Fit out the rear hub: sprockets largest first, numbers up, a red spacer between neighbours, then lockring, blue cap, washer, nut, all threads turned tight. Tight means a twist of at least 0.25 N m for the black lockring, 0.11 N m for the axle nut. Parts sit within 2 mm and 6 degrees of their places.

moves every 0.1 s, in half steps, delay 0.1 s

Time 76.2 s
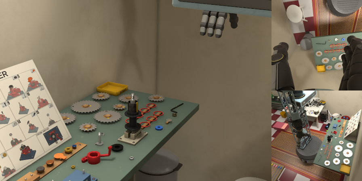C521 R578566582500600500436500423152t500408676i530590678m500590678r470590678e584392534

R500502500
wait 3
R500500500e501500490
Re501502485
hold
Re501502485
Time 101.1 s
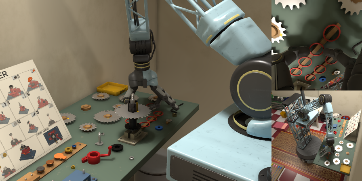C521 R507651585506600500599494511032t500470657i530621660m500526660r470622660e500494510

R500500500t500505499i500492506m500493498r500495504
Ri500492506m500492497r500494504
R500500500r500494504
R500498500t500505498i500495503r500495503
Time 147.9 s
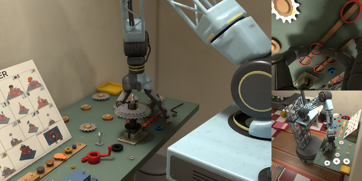C521 R500649573504600500599496511032t500471658i530606670m500526660r470605671e499489503

R498468499
R499464497
R501476498
R500492500
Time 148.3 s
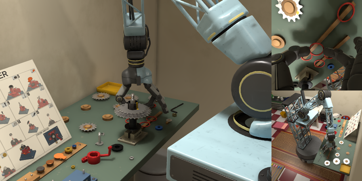C521 R500643573503600500599497511032t500471658i530604671m500526660r470603672e500485499

hold
hold
R500488500
R501472498500498500500
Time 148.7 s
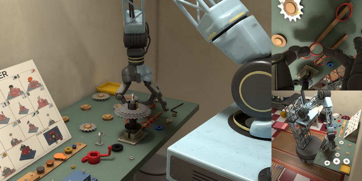C521 R500642573503600500599497511032t500471658i530604671m500526660r470603672e500484498

R501452492500482500500
R499440485500462500500
R499434472500446500500
R497434461501436498500
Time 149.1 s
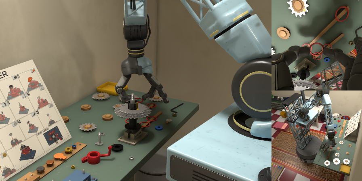C521 R500632572503600501597497525032t500471658i530604671m500526660r470603672e505478493

R495440449501432498500
R490446444500430500500
R492452438500430500500
R493454436500430500500
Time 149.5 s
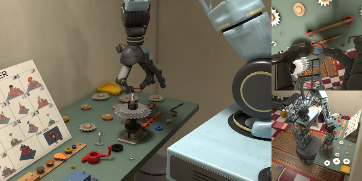C521 R498619561503600503573496569032t500471658i530604671m500526660r470603672e518465483

R494456434498430499500
R492458433498432499500
R493462432500432500500
R493474430500432500500
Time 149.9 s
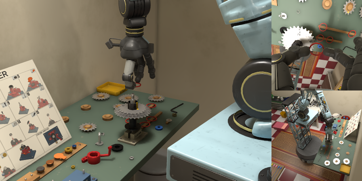C521 R497608547500600505528496596032t500471658i530604671m500526660r470603672e532456472

R493508436498430499500
R494540451499432497500
R495556473498438499500
R498554489499446502500
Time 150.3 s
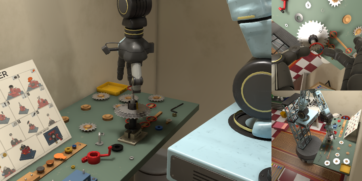C521 R495609534499600505477495597032t500471658i530604671m500526660r470603672e539452468

R501542496499468502500
R500524500
R500512500500500500500
hold
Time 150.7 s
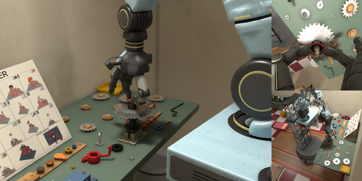C521 R495617532497600504452495588032t500471658i530604671m500526660r470603672e536455473

R500502500
hold
hold
hold
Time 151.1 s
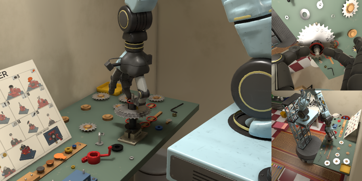C521 R495618532497600504453495588032t500471658i530604671m500526660r470603672e535455474

hold
R501504503
R501508503
R499510502
R500508500
hold
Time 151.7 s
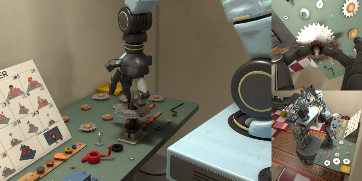C521 R495619533497600504453495588032t500471658i530604671m500526660r470603672e535455474

hold
hold
R500510500
R500518500
R500520500
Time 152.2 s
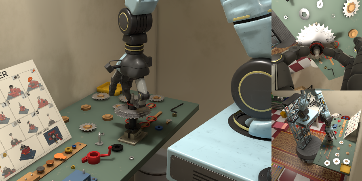C521 R495620532497600504453495588032t500471658i530604671m500526660r470603672e534456475

R500520500t500504499i500499501m500491496
R500516500
R500512500m500493497
Rt500501499m500498499
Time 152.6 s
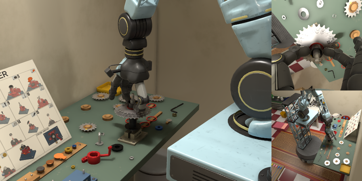C521 R495623533497600504453495588032t500471658i530603672m500526660r470603672e532457477

Rt500500499i500501499m500501500
hold
Rt500499500m500502500
Rt500498500
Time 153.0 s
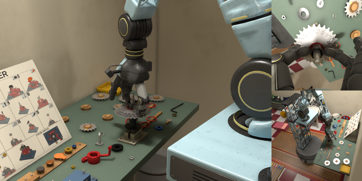C521 R495624533497600504453495588033t500471658i530604672m500527660r470603672e532457478

Rt500497500m500503500
hold
Ri500510494r500510494
Ri500515490r500513492
Ri500516489r500514491
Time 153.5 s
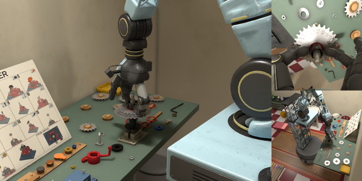C521 R495624533497600504453495588039t500468658i530606670m500530660r470605671e532457478

Rr500511492
Ri500507495r500509493
Rr500506495
Ri500502498
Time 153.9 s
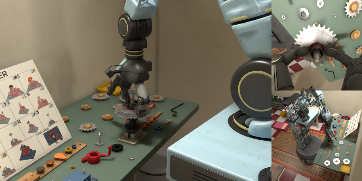C521 R495624533497600504453495588039t500468658i530622659m500530660r470621660e532457478

R500500500t500499500i500501499m500502500
R500486500t500495501m500505501r500501499
R500470500t500492506m500508506
R502448501500490500500t500489511m500507509
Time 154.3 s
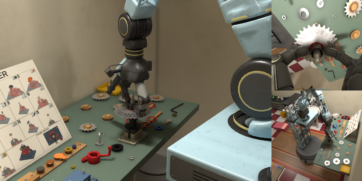C521 R495622533497600504453495588042t500466658i530624657m500532660r470624657e532457477

R501434509500478500500t500490514m500506511
R500428530500470500500m500505509
R496436552499466497500t500496506m500505506
R495470575499466497500t500497502
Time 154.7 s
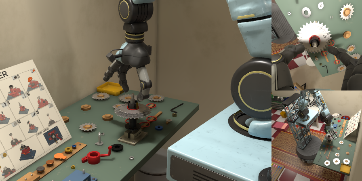C521 R495609535496600504441495581064t500454672i530625657m500541673r470624657e542452471

R493508591499466497500t500500499
R493532597499464497500t500502498
R494540595498464499500t500503498
R495542592500466500500t500501500
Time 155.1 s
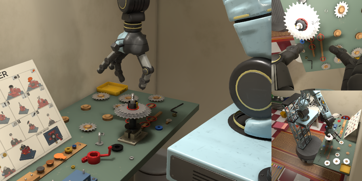C521 R494607553497600502422497562069t500452674i530625657m500545675r470624657e538456482

R495542592500466500500
R493542591501464498500
R493542591503464499500
R494540594502466501500
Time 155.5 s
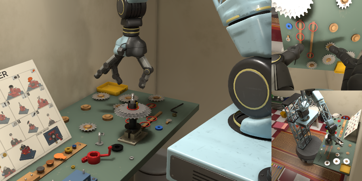C521 R492616573498600499408499539069t500453673i530625657m500545675r470624657e532466500

R494540594502466501500
R495542592503466499500
R493542591503464499500e489556566
R493542591502464501500
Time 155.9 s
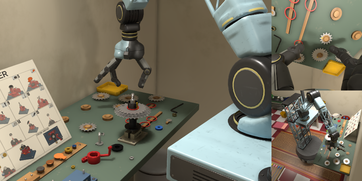C521 R491624593499600499401499514069t500453673i530625657m500545675r470624657e530478516

R494544589502466501500
R496544577503466499500
R494542559503466499500
R495538537503478499500
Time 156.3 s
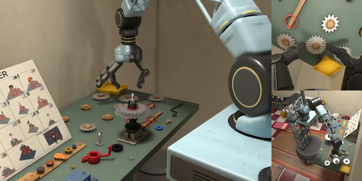C521 R490633611500600499401500487069t500453673i530625657m500545675r470624657e530491531

R500532519502490501500
R500518506
hold
hold
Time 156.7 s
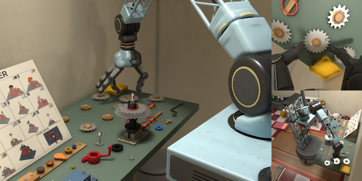C521 R489640617500600500403500476069t500453673i530625657m500545675r470624657e530498536

hold
hold
R498514499
R498526499
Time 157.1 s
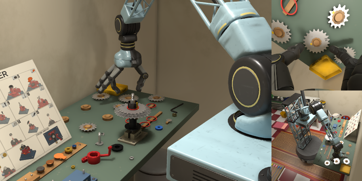C521 R489640617500600500403500476069t500453673i530625657m500545675r470624657e530498536

R498532499
R498528499
R499520497
R500516500
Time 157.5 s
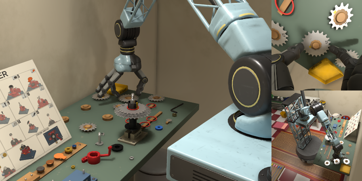C521 R489645617500600500403500476069t500453673i530625657m500545675r470624657e528501538

R502510501
Rt500501497m500498497
R500510500t500505493m500495493
Rt500505492m500494492
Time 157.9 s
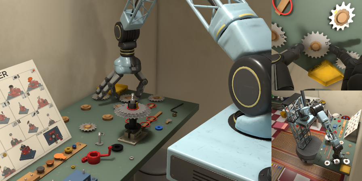C521 R489647617500600500403500476068t500454673i530625657m500545675r470624657e528501538

Rt500505493m500498498
Rt500504499m500495501
Rt500505502i500495504m500489500r500495504
R500500500t500507502i500493506m500482497r500493506
